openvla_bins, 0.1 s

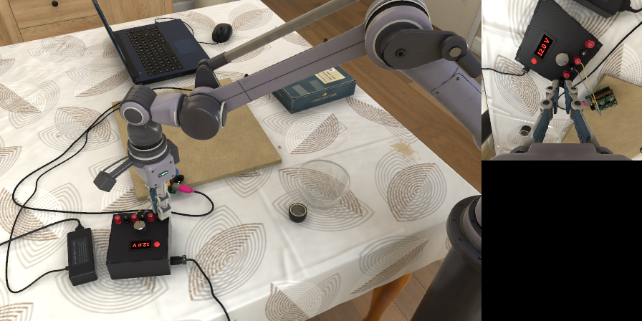R -151 88 827, 1 73 69, -63 -53 57, 9. Camera 715, -1 -72 -69

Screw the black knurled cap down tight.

128 129 127 128 159 158 20
